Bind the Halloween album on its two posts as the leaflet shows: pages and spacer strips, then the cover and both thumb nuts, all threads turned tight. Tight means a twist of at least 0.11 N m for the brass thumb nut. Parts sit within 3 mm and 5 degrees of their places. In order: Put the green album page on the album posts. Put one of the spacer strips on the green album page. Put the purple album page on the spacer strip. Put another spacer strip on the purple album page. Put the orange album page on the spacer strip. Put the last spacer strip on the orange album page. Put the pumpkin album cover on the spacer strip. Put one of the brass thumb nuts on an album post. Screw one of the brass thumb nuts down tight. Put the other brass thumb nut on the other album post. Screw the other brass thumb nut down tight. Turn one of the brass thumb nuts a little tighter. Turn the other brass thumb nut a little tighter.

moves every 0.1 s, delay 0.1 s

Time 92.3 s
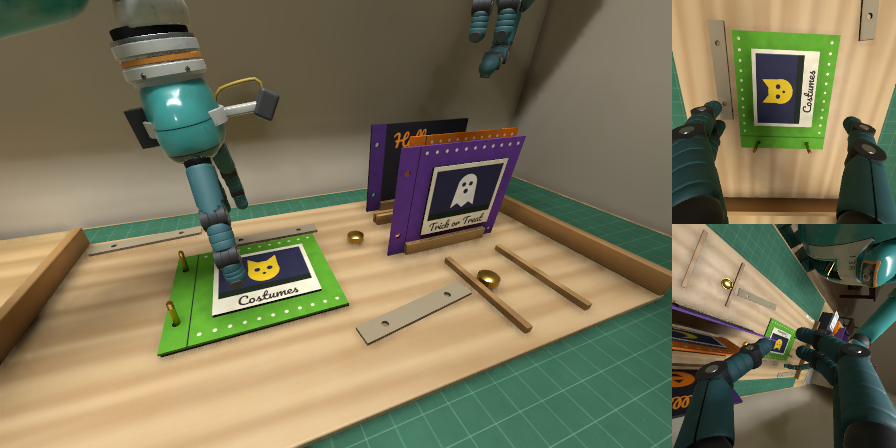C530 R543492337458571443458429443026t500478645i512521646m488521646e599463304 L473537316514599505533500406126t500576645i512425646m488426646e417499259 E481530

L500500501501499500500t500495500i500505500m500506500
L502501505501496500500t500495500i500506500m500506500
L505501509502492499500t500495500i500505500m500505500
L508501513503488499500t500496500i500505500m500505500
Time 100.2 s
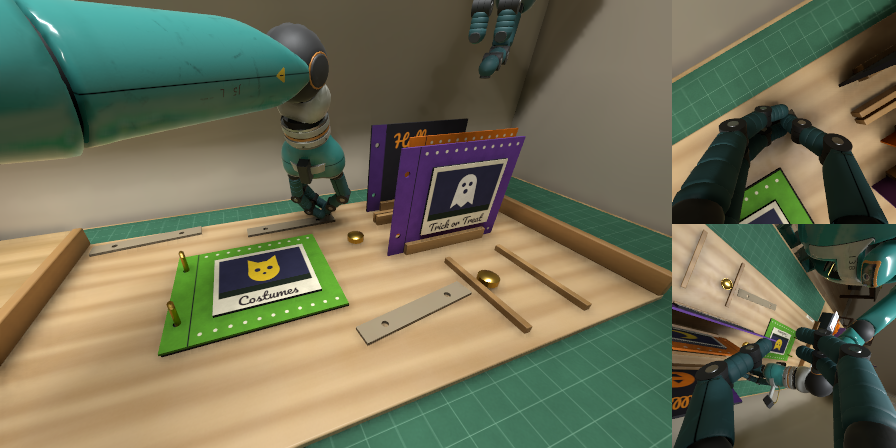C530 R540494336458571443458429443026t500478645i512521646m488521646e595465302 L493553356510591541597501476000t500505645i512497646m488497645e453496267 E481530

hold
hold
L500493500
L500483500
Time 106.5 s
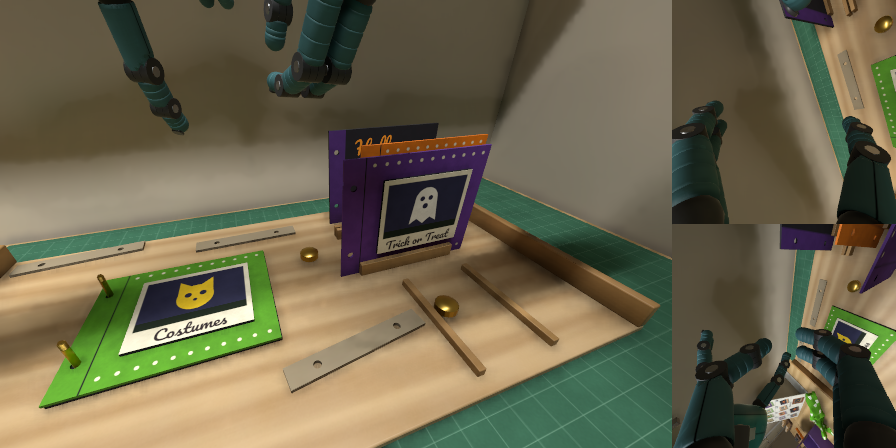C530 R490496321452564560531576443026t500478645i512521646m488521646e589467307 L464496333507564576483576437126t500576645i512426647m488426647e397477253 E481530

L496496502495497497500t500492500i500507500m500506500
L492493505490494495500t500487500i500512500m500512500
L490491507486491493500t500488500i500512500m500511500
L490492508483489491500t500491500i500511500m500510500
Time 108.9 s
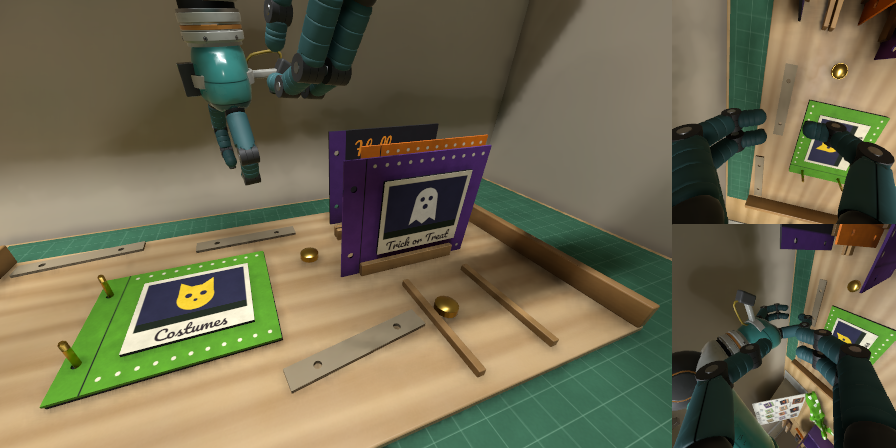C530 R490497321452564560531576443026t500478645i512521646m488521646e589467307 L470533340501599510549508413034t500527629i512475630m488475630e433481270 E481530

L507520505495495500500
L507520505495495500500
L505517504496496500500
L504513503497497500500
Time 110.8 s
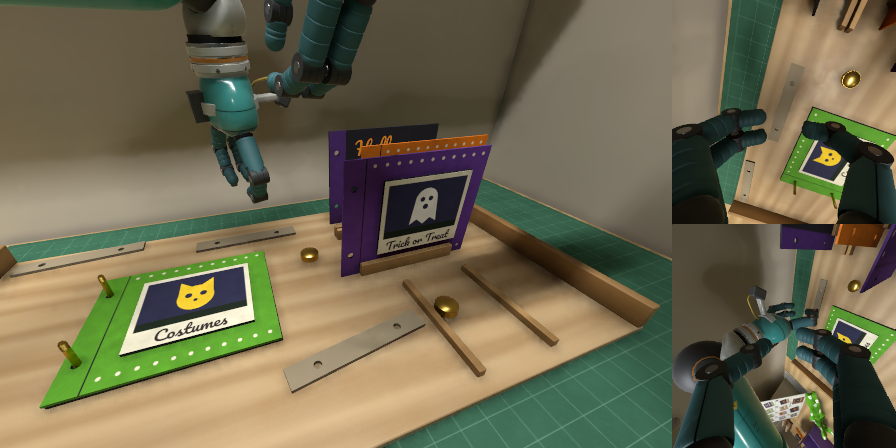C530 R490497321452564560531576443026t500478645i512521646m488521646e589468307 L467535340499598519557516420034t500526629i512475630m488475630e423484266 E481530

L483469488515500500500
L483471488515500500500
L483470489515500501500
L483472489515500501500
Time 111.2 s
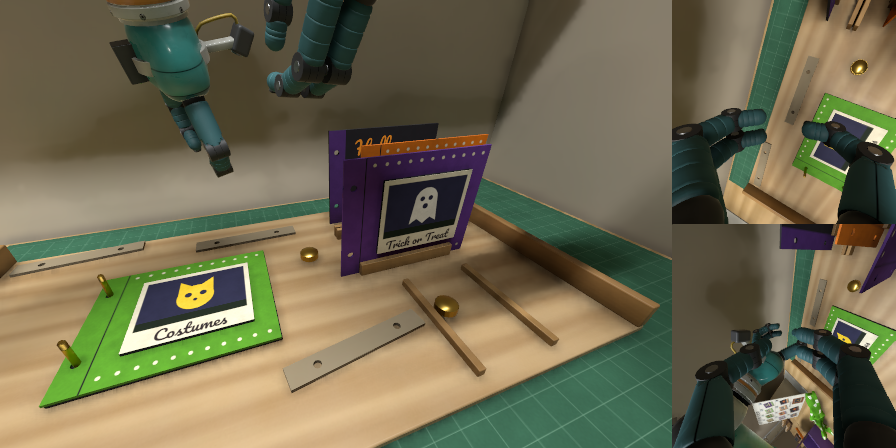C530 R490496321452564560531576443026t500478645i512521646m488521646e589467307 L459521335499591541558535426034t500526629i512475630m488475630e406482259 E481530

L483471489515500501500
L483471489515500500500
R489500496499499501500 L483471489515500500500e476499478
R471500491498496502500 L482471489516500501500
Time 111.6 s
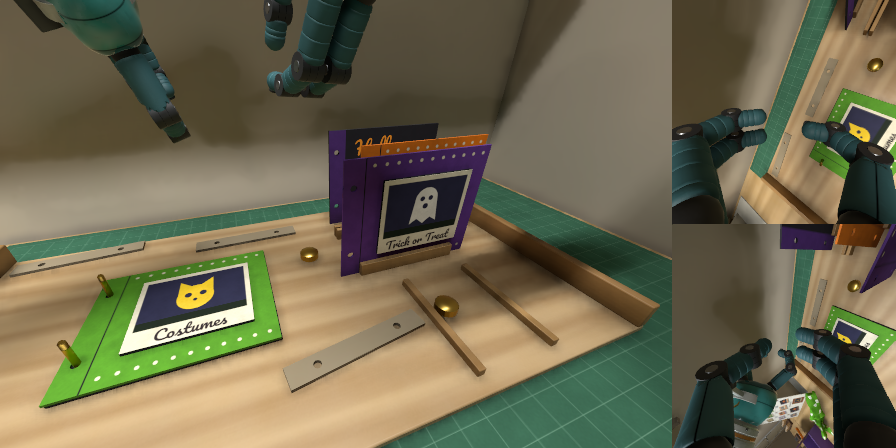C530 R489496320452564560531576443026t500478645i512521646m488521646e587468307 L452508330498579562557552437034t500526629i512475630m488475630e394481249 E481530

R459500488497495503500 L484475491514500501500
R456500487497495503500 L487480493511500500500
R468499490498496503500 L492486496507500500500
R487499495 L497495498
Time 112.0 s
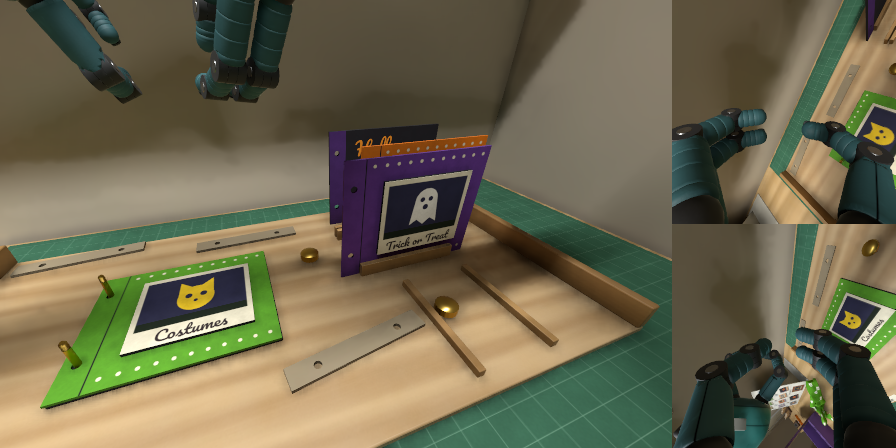C530 R472497315445564554532575442026t500478645i512521646m488521646e572471311 L445497327497565576557564448034t500526629i512475630m488475630e388480242 E481530

R499500499
R501500500
hold
L499500500
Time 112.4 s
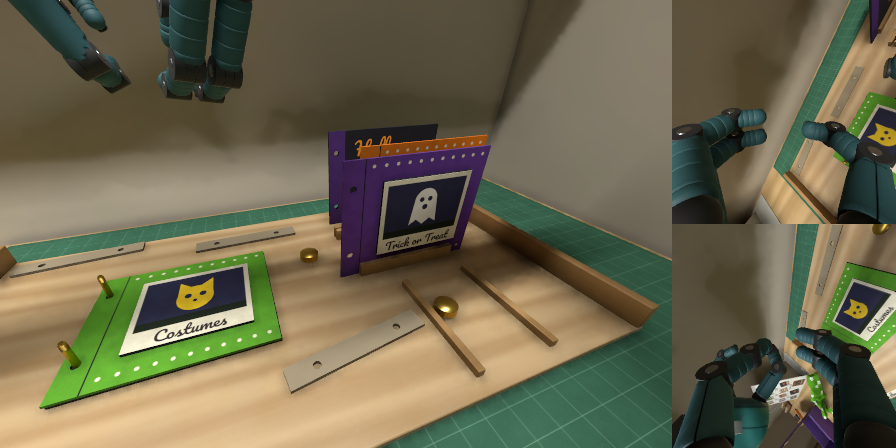C530 R471497314444564553531575442026t500478645i512521646m488521646e571472311 L445497327497564576557564448034t500526629i512475630m488475630e387480242 E481530

hold
L499500500
L499500500
hold
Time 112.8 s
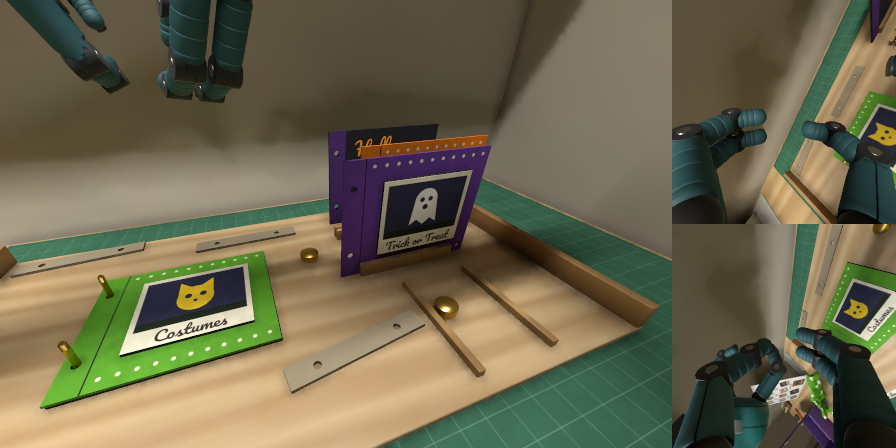C530 R471496314444564553531575442026t500478645i512521646m488521646e572472311 L445497327497565576557564448034t500526629i512475630m488475630e387480242 E481530

hold
hold
B500494500
B500486500
B500480500
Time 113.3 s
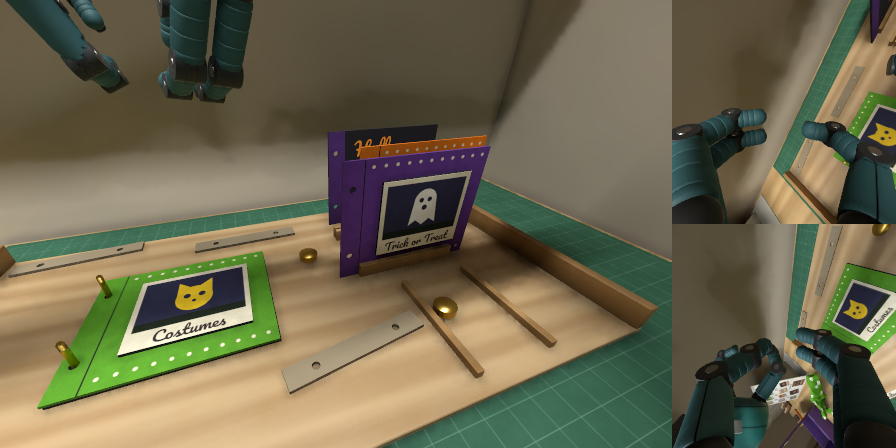C530 R472497315445564553532575442026t500478645i512521646m488521646e574472311 L446497327497564576557564448034t500526629i512475630m488475630e390480242 E481530

B500478500
B500482500
B500490500
hold
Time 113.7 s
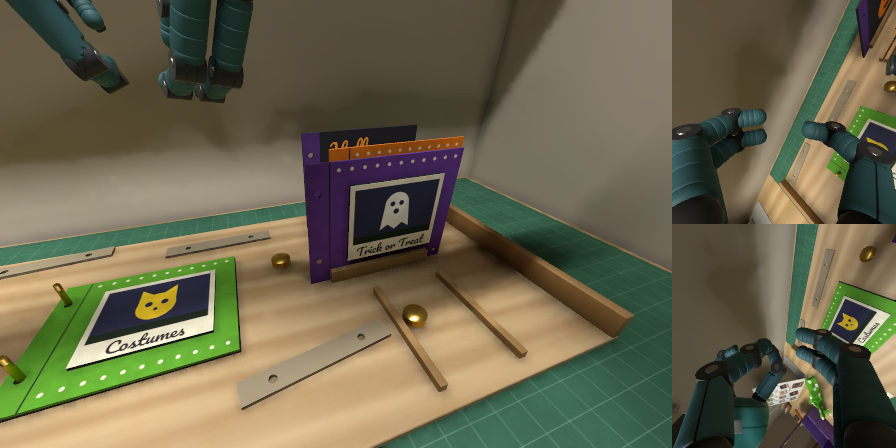C531 R472496314444564553531575442026t500478645i512521646m488521646e572471310 L446496326496565576557564448034t500526629i512475630m488475630e388479240 E481530

hold
hold
hold
hold
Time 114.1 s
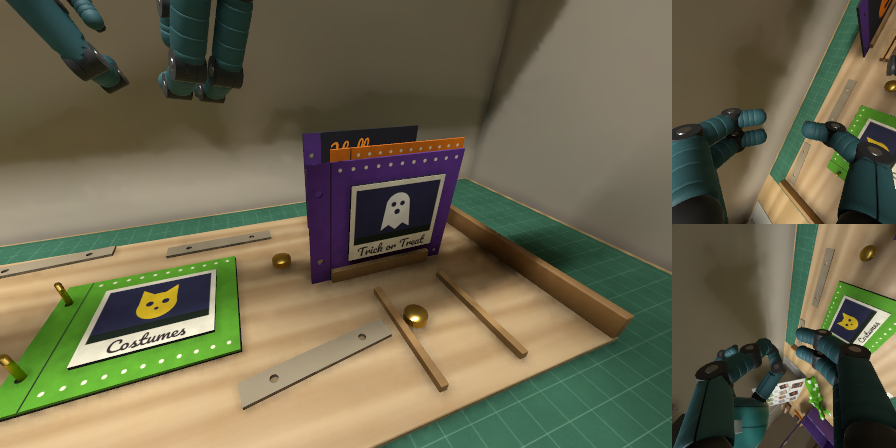C531 R471496313444564553532575442026t500478645i512521646m488521646e572471310 L445496325497565576557564448034t500526629i512475630m488475630e388479240 E481530

hold
hold
R513483505499499500500 L503507502496501501500
R528466511497498500500 L506516505491502502500
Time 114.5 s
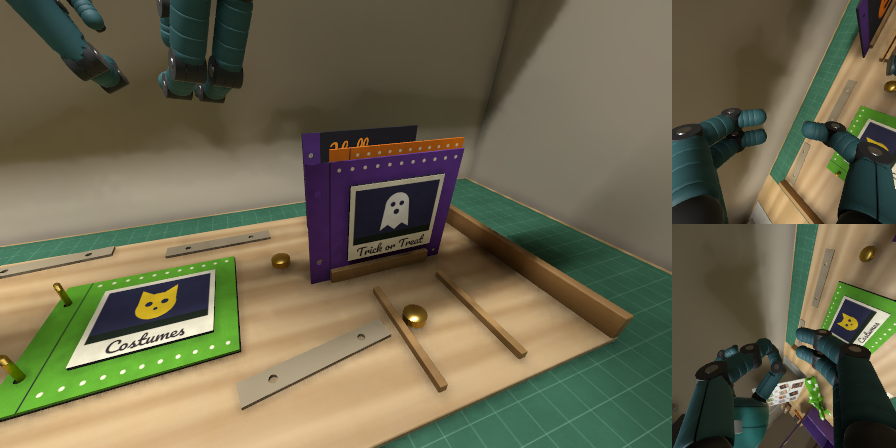C531 R473494314444564552532575442026t500478645i512521646m488521646e575470310 L445498326497566575556563447034t500526629i512475630m488475630e389479241 E481530

R534460513497497499500 L510522508488502502500
R530464511497497499500 L512527509486503502500
R517478507 L511529509484504502500
R505492503 L511530509484504502500
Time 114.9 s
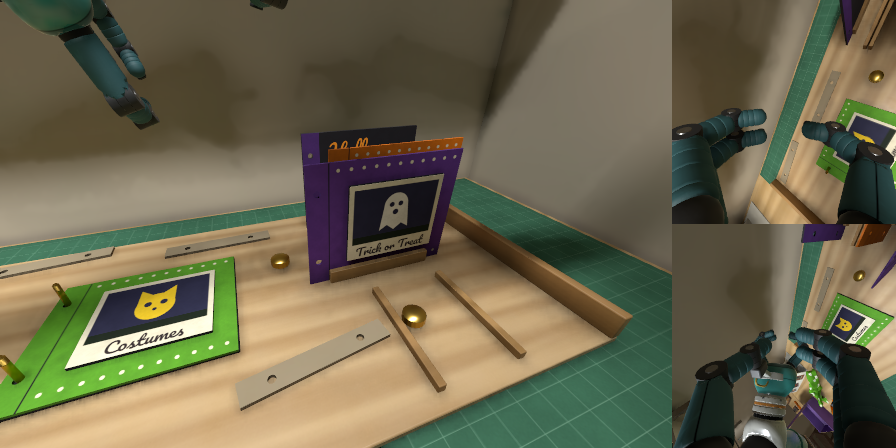C531 R485479318443567548534572440026t500478645i512521646m488521646e589460306 L450509329498581559552552432034t500526629i512475630m488475630e395480248 E481530

R500500500499500500500 L511529509485504502500
L511529510484504502500
L512529510484504501500
L512530509484504501500
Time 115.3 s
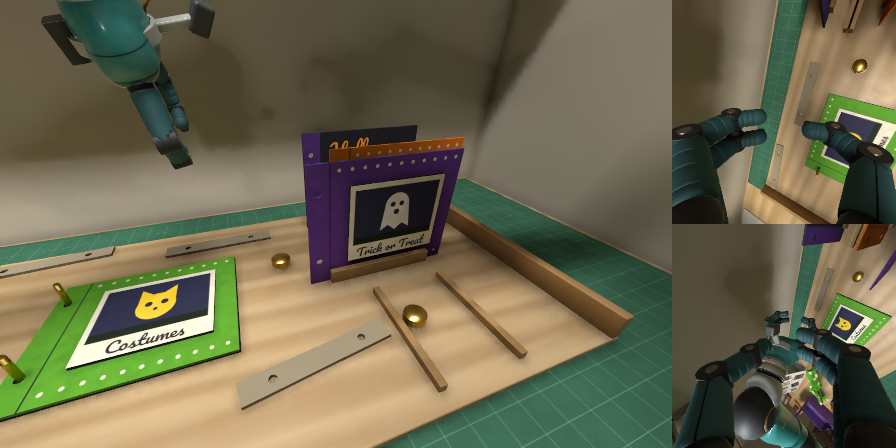C531 R486479318443567547534572439026t500478645i512521646m488521646e589460306 L455523333498592538546535418034t500526629i512475630m488475630e406481256 E481530

L512529509485504501500
L512529510485505501500
L511529511485505500500
L511529510485504500500
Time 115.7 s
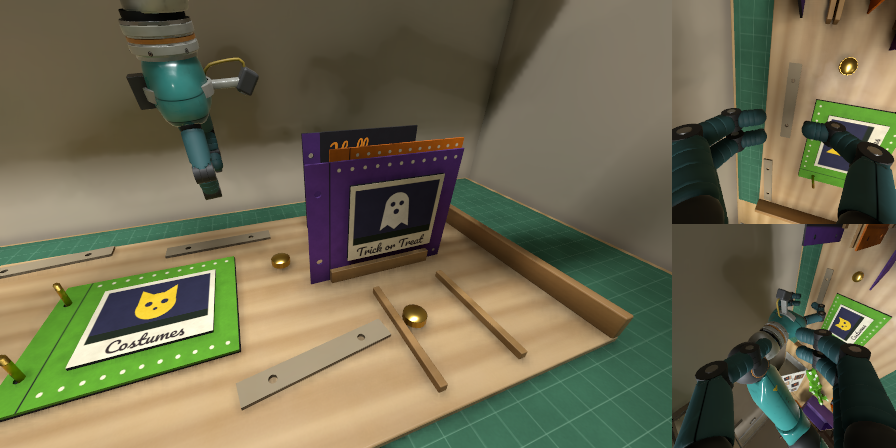C531 R485479318443567547534572440026t500478645i512521646m488521646e589460306 L460536337500599515540514409034t500526629i512475630m488475630e421482264 E481530

L510525508487503500500
L507519506490503500500
L503510503
L500503501
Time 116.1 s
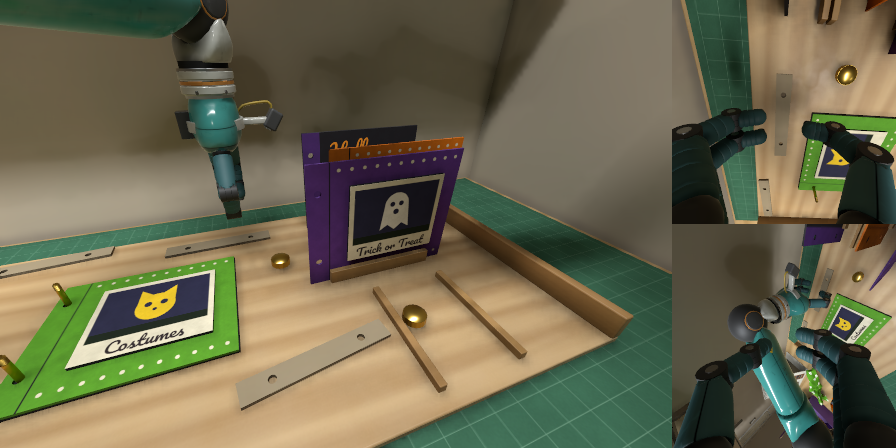C531 R485479318443567547534572439026t500478645i512521646m488521646e589460306 L464545339500600500536500407034t500526629i512475630m488475630e437482269 E481530

hold
hold
hold
hold
hold
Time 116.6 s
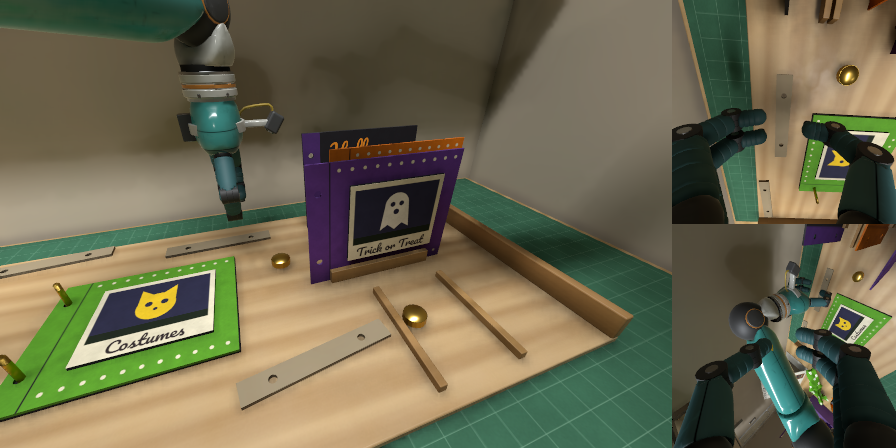C531 R485479318443567547534572440026t500478645i512521646m488521646e589460306 L463545339500600500536500407034t500526629i512475630m488475630e437482269 E481530

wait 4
L501500500
hold
hold
hold
L500512500
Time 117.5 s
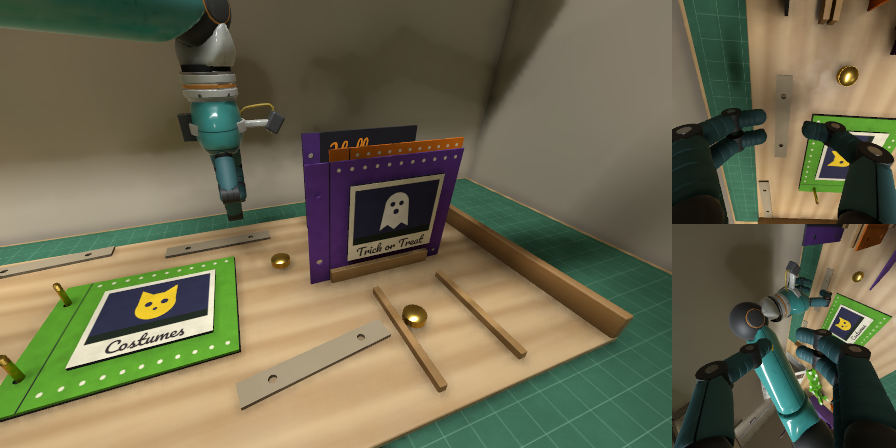C531 R485479318443567547534572440026t500478645i512521646m488521646e589460306 L464545339500600500536500407034t500526629i512475630m488475630e437482269 E481530

L501524500
L501526500
L501522500
R500499500 L500516500500500500500
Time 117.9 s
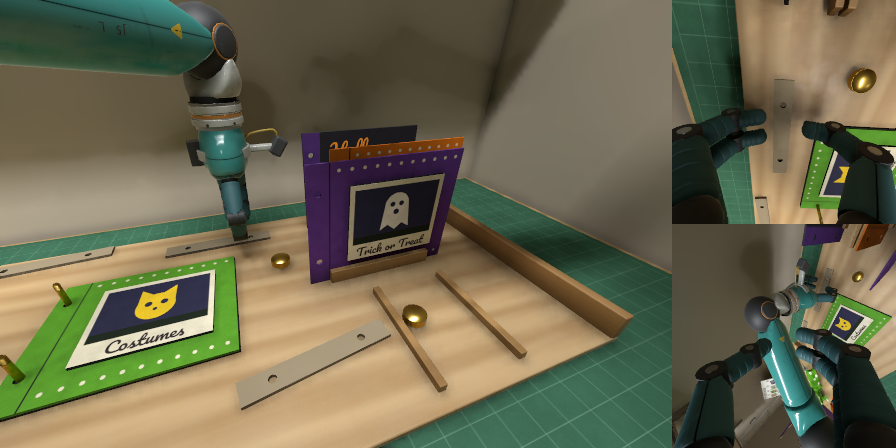C531 R485479318443567547534572439026t500478645i512521646m488521646e589460306 L464555339500600500536500407034t500526629i512475630m488475630e440486269 E481530

L500511500
L500509500
L500509500
L500506500
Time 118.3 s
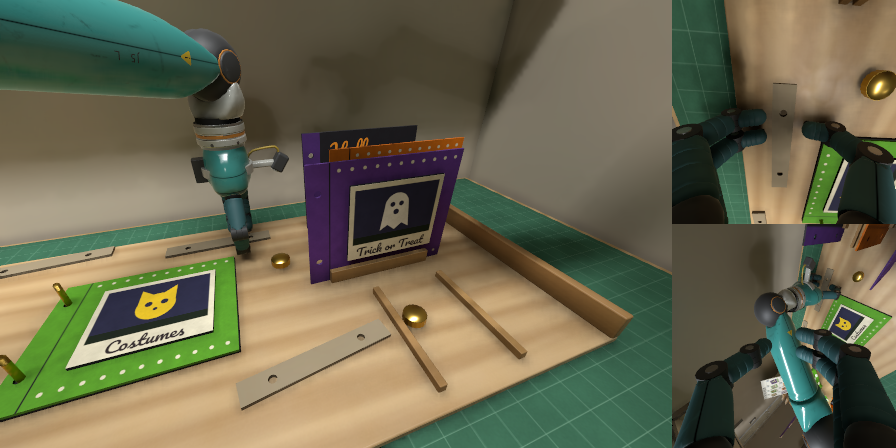C531 R485479318443567547534572440026t500478645i512521646m488521646e589460306 L464559339500600500536500407034t500526629i512475630m488475630e442488268 E481530

hold
hold
Lt500497501i500503501m500503501
Lt500496501i500504501m500504501
Li500504501m500504501
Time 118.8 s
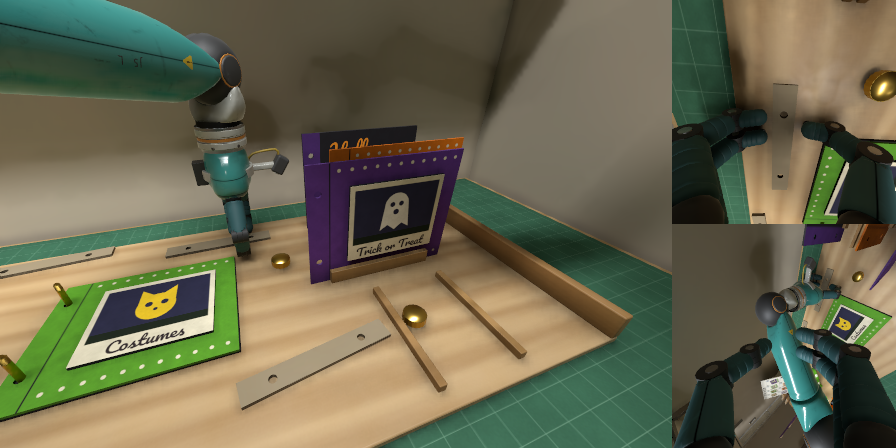C531 R485479318443567547534572439026t500478645i512521646m488521646e589460306 L464559339500600500536500407030t500525630i512477630m488477630e442488269 E481530

Lt500497500i500505500m500505500
Lt500497500i500505500m500505500
Lt500497500i500505500m500505500
Lt500497500i500504500m500504500
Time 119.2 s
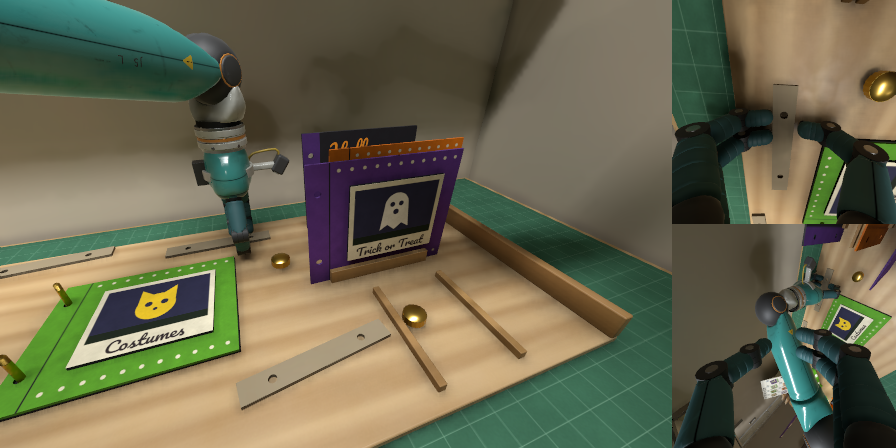C531 R485479318443567547534572439026t500478645i512521646m488521646e589460306 L464559339500600500536500407021t500521629i512483630m488483630e442488269 E481530

Lt500497500i500504500m500504500
Lt500496501i500504501m500504501
Lt500501501i500501501m500499501
Lt500499499i500500499m500501499
Lt500498498i500502498m500502498
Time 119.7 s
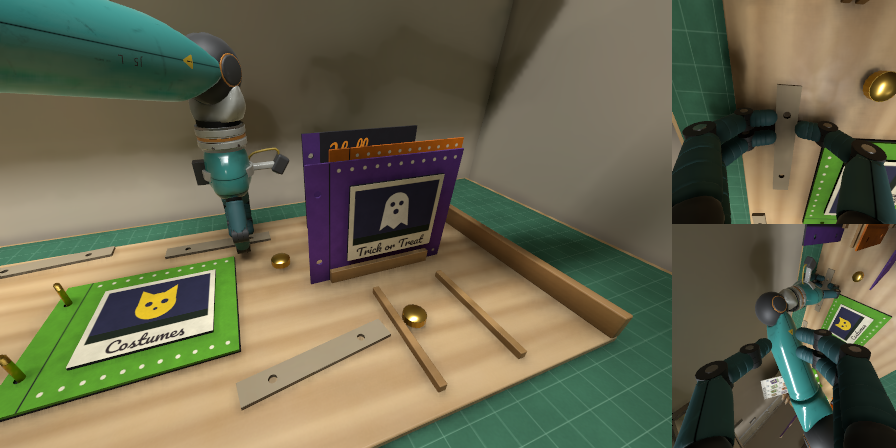C531 R485479318443567547534572440026t500478645i512521646m488521646e589460306 L464559339500600500536500407017t500520630i512485631m488485631e442488269 E481530

Li500501499m500502499
L500500500t500497499i500502500m500503500
L500497500
L500494500
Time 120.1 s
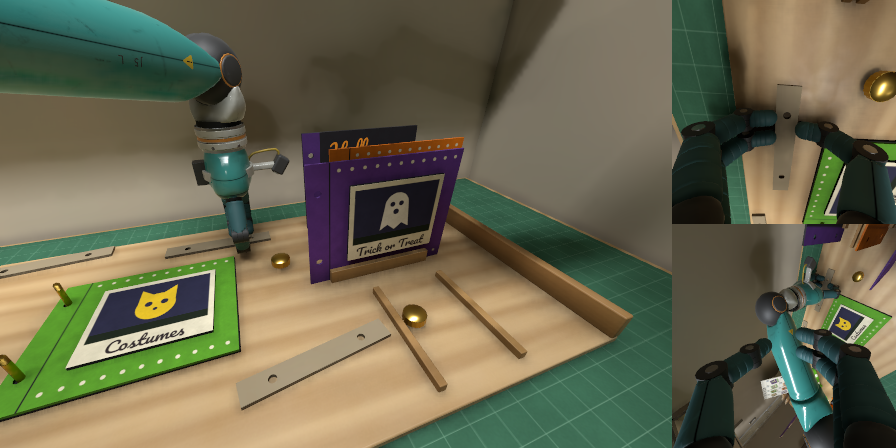C531 R485479318443567547534572440026t500478645i512521646m488521646e589460306 L464559339500600500536500407016t500519629i512486630m488486630e442487269 E481530

L500492500
L500489499t500497499i500503499m500503499
L499487498500499500500
L495485494500492500500
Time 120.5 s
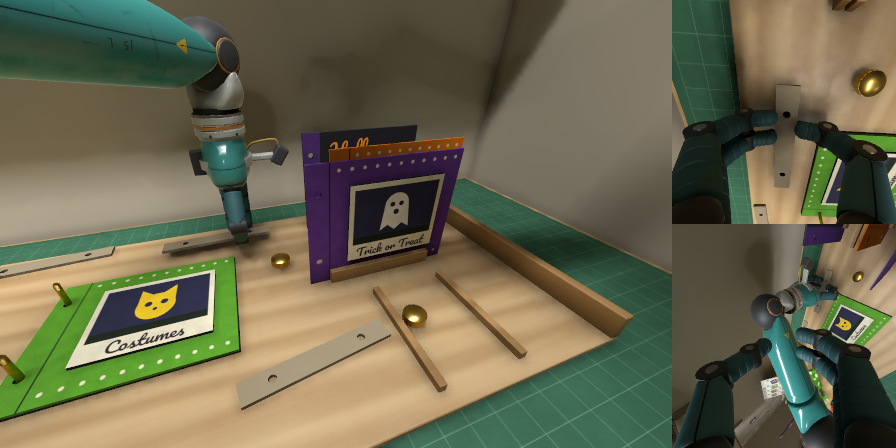C531 R485479318442567547534572440026t500478645i512521646m488521646e589460306 L464554339500600500536500407016t500519629i512486630m488486631e439486269 E481530

L489484487500483500500e471503493
L481489478499472500500e459509487
L476494471499464500500e454512483
L475497468499461500500e455513479
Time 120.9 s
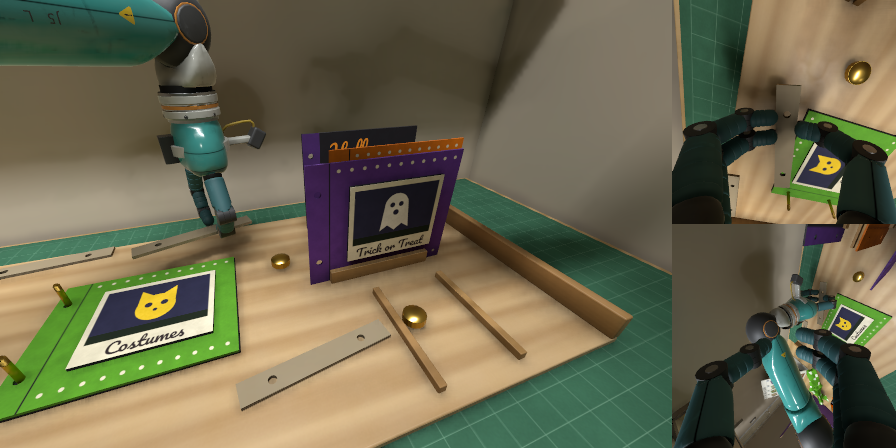C531 R485479318443567547534572439026t500478645i512521646m488521646e589461306 L457549330500600500569500428016t500519629i512486630m488486631e422489263 E481530

L474495469500459500500e460511477
L474496468500459500500
L474496468499459500500
L474496468499459500500
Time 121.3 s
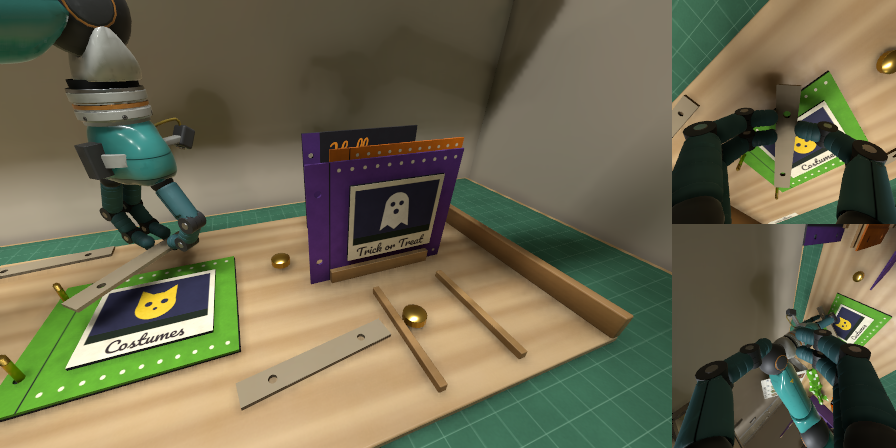C531 R485479318442567547534572440026t500478645i512521646m488521646e589460306 L445547316500600501598500481016t500519629i512486630m488486631e405493252 E481530

L476496470499461500500
L479497474499466500500
L484498480499474500500e485508481
L491499489499486500500
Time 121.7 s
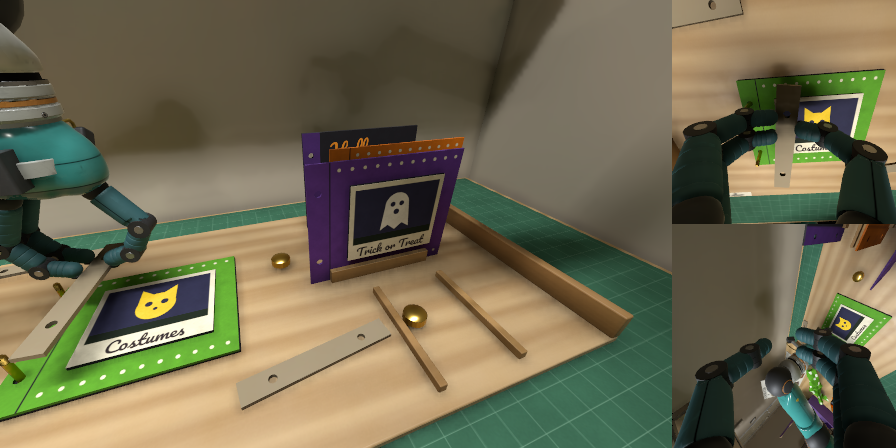C531 R485479318442567547534572440026t500478645i512521646m488521646e589460306 L436545304500600500595500532016t500519629i512486630m488486631e396496242 E481530

hold
hold
L500500500500500500500
hold
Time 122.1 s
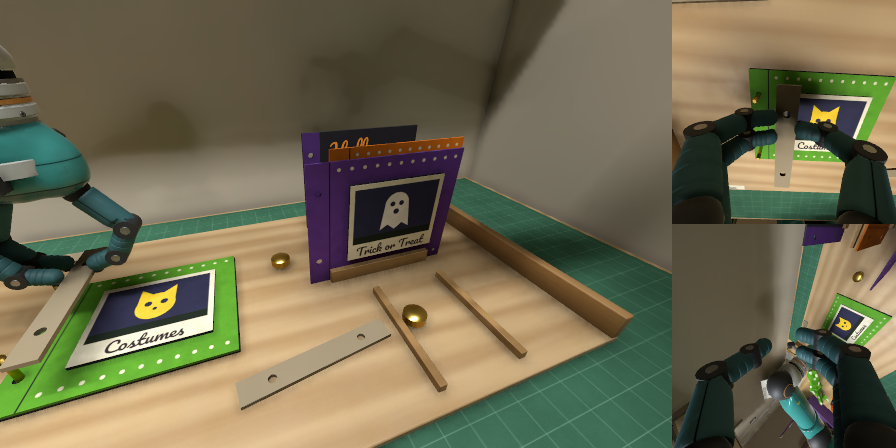C531 R485479318443567547534572440026t500478645i512521646m488521646e589460306 L435545303500600500594500535016t500519629i512486630m488486631e395497241 E481530

hold
hold
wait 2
L488503497499500501500
L477505495498500502500
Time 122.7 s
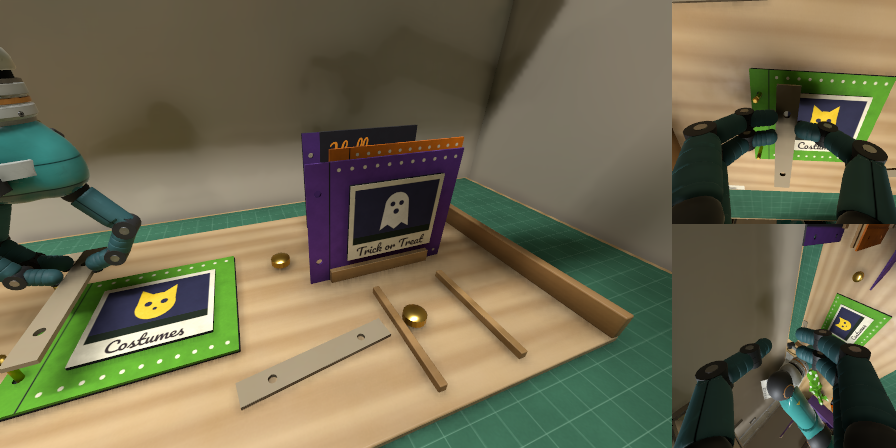C531 R485479318443567547534572440026t500478645i512521646m488521646e589460306 L433546303499600500594501535016t500519629i512486630m488486631e394497240 E481530

L479508495
L486509496499500501500
L493506498
hold
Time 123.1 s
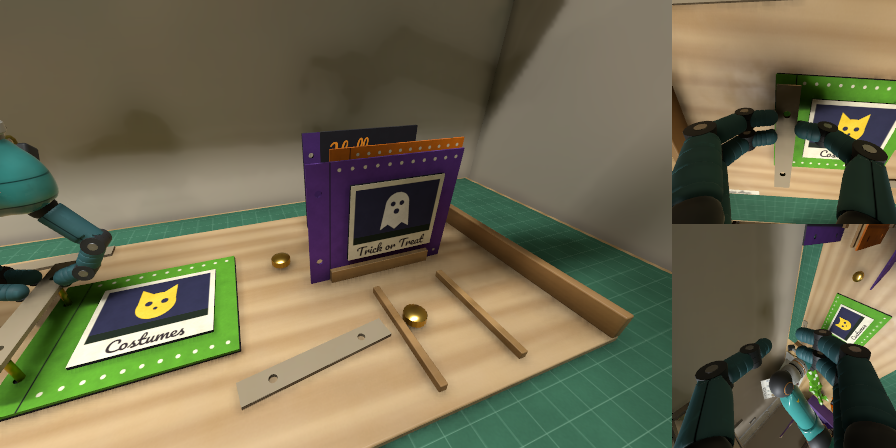C531 R485479318443567547534572440026t500478645i512521646m488521646e589460306 L427549301498600498594503535016t500519629i512486630m488486631e392497237 E481530

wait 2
L500501500
L500502500
L500504500
L500504500
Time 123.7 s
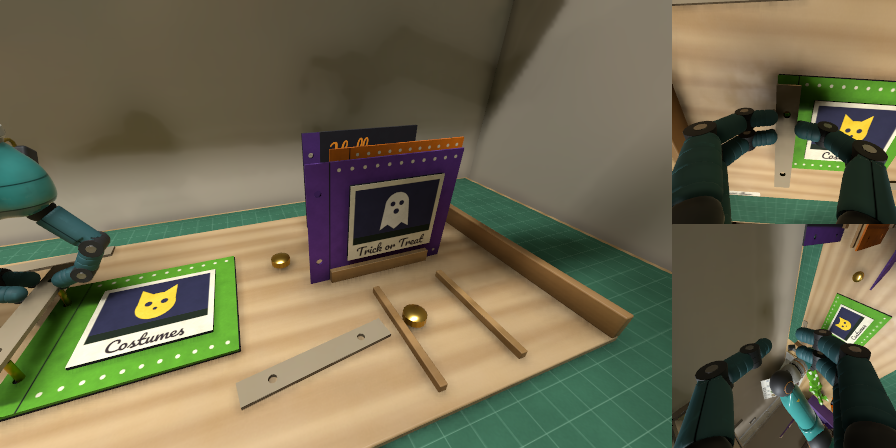C531 R485479318443567547534572440026t500478645i512521646m488521646e589460306 L426549301498600498594503535016t500519629i512486630m488486631e392497237 E481530

L500504500
L500504500t500497499m500503498
hold
hold
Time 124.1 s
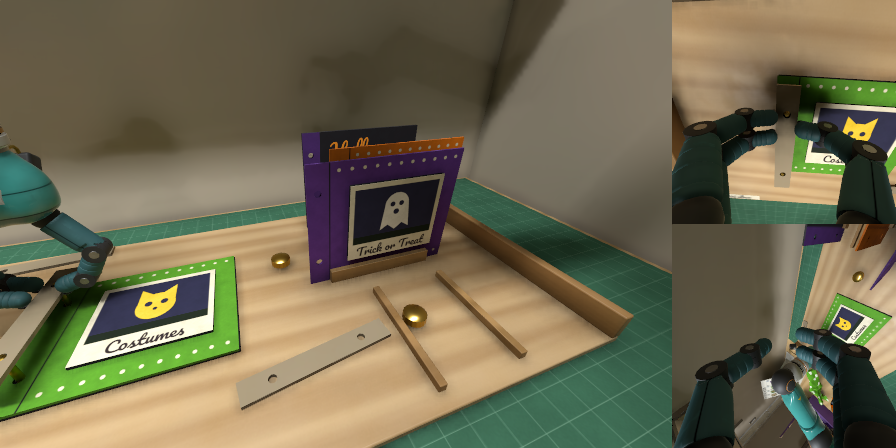C531 R485479318443567547534572440026t500478645i512521646m488521646e589460306 L426551301498600498594503535016t500519629i512486630m488486630e392498237 E481530

L500500500
hold
hold
L500504500
L500508500
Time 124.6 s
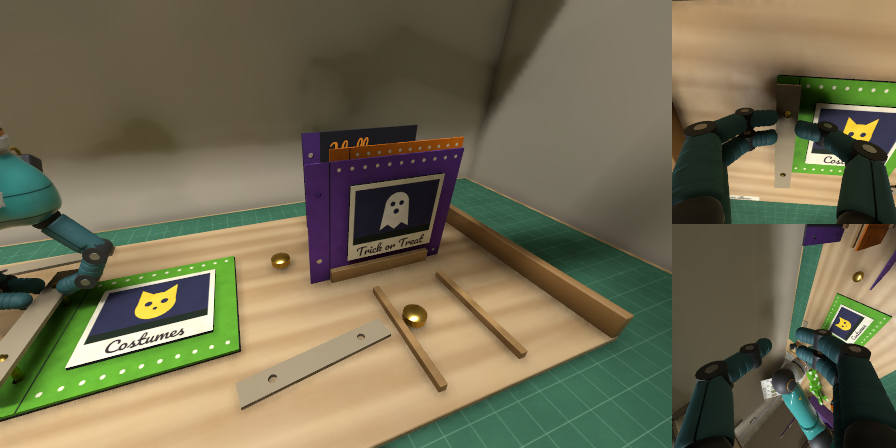C531 R485479318443567547534572440026t500478645i512521646m488521646e589460306 L426551301498600498594503535016t500519630i512486630m488486630e392498237 E481530

L500509500
L500508500
L500509499
L500508500
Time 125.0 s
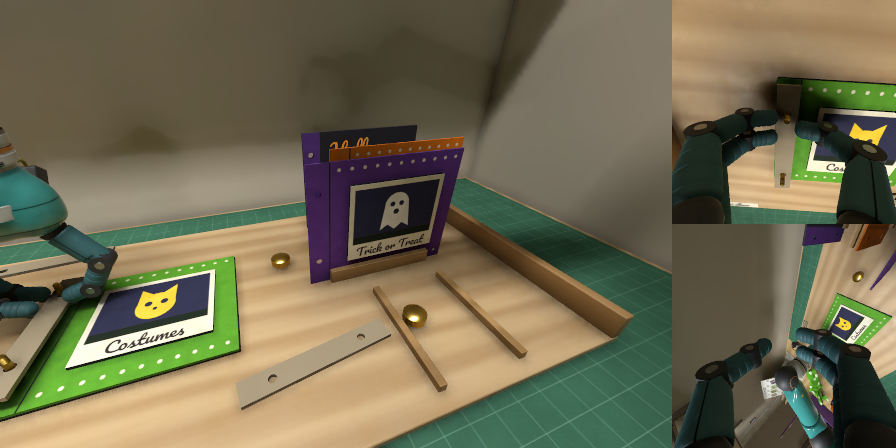C531 R485479318443567547534572440026t500478645i512521646m488521646e589460306 L426555301498600498594503535016t500519630i512486630m488486630e392499236 E481530

L500505500
hold
hold
Lt500498499i500501499m500502499
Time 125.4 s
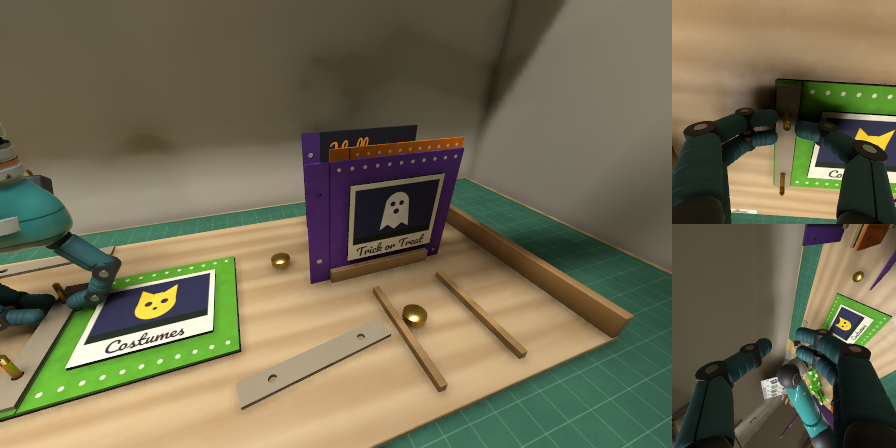C531 R485479318443567547534572440026t500478645i512521646m488521646e589460306 L426557301498600498594503535016t500519629i512486630m488486630e393500236 E481530

Lt500500501i500501500m500501500
Lt500502500i500498500m500498500
Lt500503500i500497500m500497500
Lt500505500i500495500m500495500
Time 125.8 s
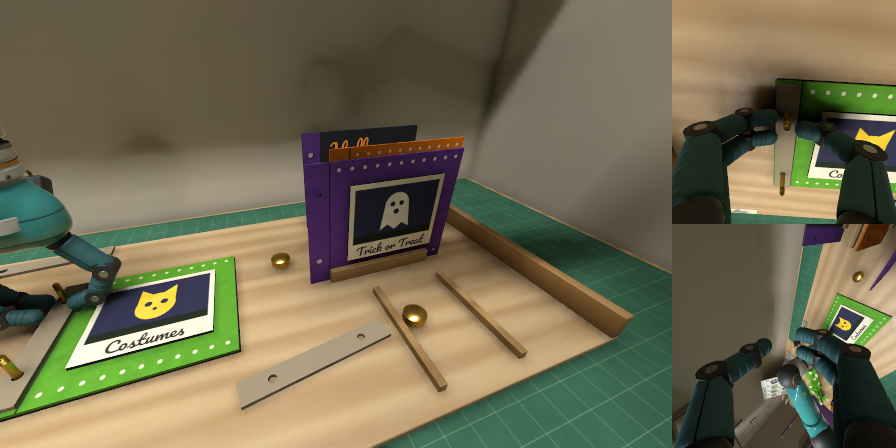C531 R485479318443567547534572439026t500478645i512521646m488521646e589460306 L426557301498600498594503535018t500521630i512485630m488485630e392500236 E481530

Lt500508500i500491500m500490500
Lt500504500i500492500
Lt500502501i500494500
hold
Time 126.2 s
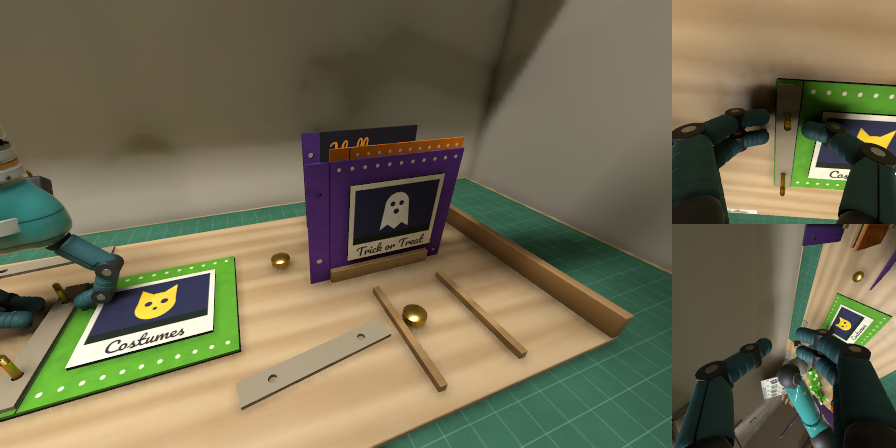C531 R485479318443567547534572440026t500478645i512521646m488521646e589460306 L426557301498600498594503535032t500526629i512477630m488476630e393500236 E481530

hold
Lt500501500
hold
L500497500
L500491500
L500483501t500499500
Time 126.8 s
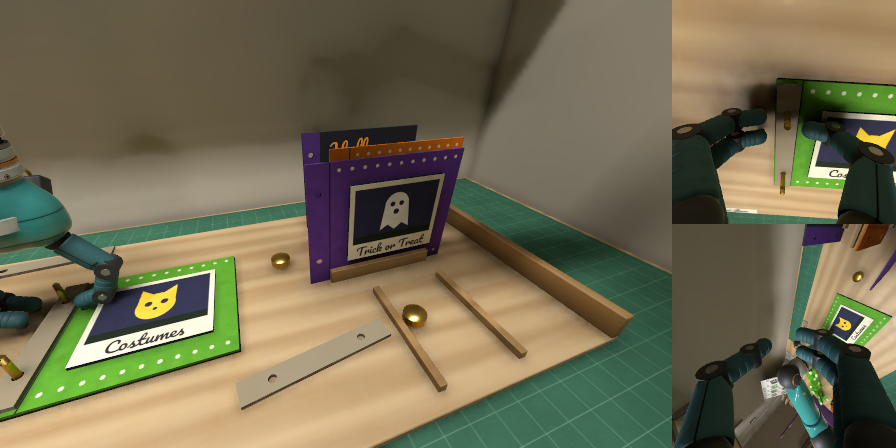C531 R485479318443567547534572439026t500478645i512521646m488521646e589460306 L426556301498600498594503535034t500527630i512475630m488475630e392499236 E481530

L501476500500501500500t500499500
L505472500502508498500
L512470501506521495500
L518470501510531494500
